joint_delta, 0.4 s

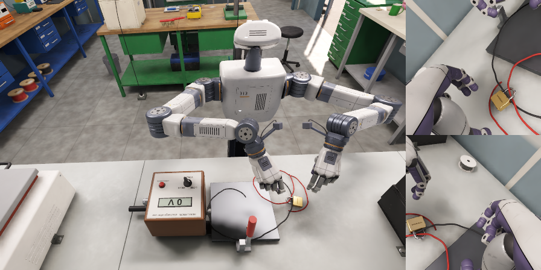R joints 102 32 -87 104 -102 66 -121, 551 -3 1038, -7 18 -98, 93 37 0, 34, tips 15 13 109, 15 81 110, 6 44 74, -10 41 66, -22 39 59. L joints 87 56 -72 118 76 -72 39, 522 161 1003, -2 -7 -100, -91 42 -1, 60, tips 15 -9 124, 24 -84 125, 6 -85 125, -10 -40 66, -21 -40 59. Torso joints 623. Base. Camera 984 -207 1717, -71 -3 -70, 1 100 -6

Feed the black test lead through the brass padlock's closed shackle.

R536535530527553539486501t500500500i500501499m500500500r500500500l500500500 L537537532515566460477500t500500500i500500500m500500500r500500500l500500500 T503 B500500500
